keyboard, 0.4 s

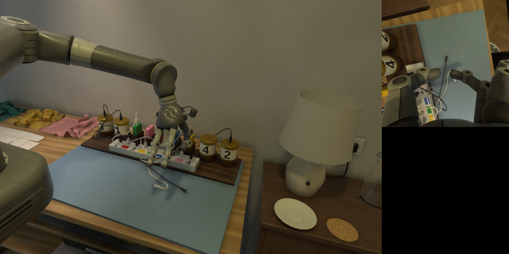R -20 455 709, 25 94 -21, -57 -3 -82, 18, tips 0 -22 158, 30 122 160, 0 20 160, -30 125 157. Base. Camera 627, 2 45 89, 100 -4 0

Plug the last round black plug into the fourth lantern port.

> a5 f79 s7 k6 e5 l5 x1
